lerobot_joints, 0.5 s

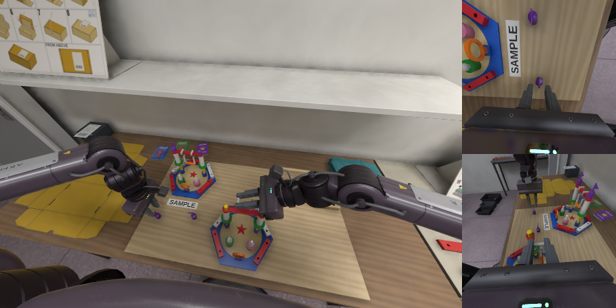R joints 80 61 -94 132 -30 9 69, 351 20 187, 0 84 -54, 100 0 0, 21. L joints 103 85 -115 130 -80 -7 42, 324 330 75, 0 0 -100, -100 4 0, 24. Torso joints 688. Base. Camera 133 14 620, 68 11 -73, 16 -99 0
{"right_j1.pos": 80.2, "right_j2.pos": 61.1, "right_j3.pos": -93.9, "right_j4.pos": 132.1, "right_j5.pos": -30.4, "right_j6.pos": 9.3, "right_j7.pos": 68.7, "right_grip.pos": 19, "left_j1.pos": 103.1, "left_j2.pos": 84.9, "left_j3.pos": -115.1, "left_j4.pos": 130.0, "left_j5.pos": -79.7, "left_j6.pos": -6.9, "left_j7.pos": 42.1, "left_grip.pos": 21, "t1.pos": 688.3, "forward.pos": 0.0, "left.pos": 0.0, "turn_left.pos": 0.0}

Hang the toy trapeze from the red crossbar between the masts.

{"right_j1.pos": 79.8, "right_j2.pos": 61.8, "right_j3.pos": -93.9, "right_j4.pos": 133.6, "right_j5.pos": -30.3, "right_j6.pos": 8.3, "right_j7.pos": 68.8, "right_grip.pos": 0, "left_j1.pos": 103.1, "left_j2.pos": 84.9, "left_j3.pos": -115.1, "left_j4.pos": 130.0, "left_j5.pos": -79.7, "left_j6.pos": -6.9, "left_j7.pos": 42.1, "left_grip.pos": 21, "t1.pos": 688.3, "forward.pos": 0.1, "left.pos": 0.0, "turn_left.pos": 0.0}
